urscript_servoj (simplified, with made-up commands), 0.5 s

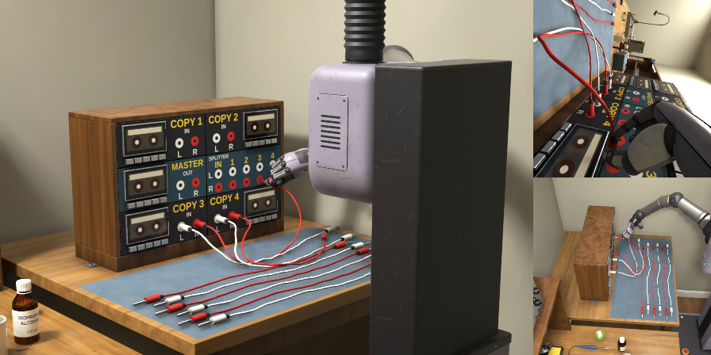R joints 110 45 5 63 -124 64 -4, 589 -323 945, 75 19 -63, -8 98 20, 9, tips 13 25 105, 13 56 105, 6 37 62, -8 34 55. Torso joints 820. Base. Camera -802 1023 1334, 71 -68 -19, -69 -72 0
servoj([1.9248, 0.7860, 0.0913, 1.1043, -2.1658, 1.1103, -0.0753])
rq_move(226)
set_thumb([0.013, 0.025, 0.105])
set_index([0.013, 0.056, 0.105])
set_middle([0.006, 0.037, 0.062])
set_ring([-0.008, 0.034, 0.055])
set_torso([0.820])
set_base([0.000, 0.000, 0.0000])

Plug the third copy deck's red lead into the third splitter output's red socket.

rq_move(255)
set_thumb([0.012, 0.030, 0.105])
set_index([0.013, 0.052, 0.105])
set_base([0.000, 0.000, 0.0005])
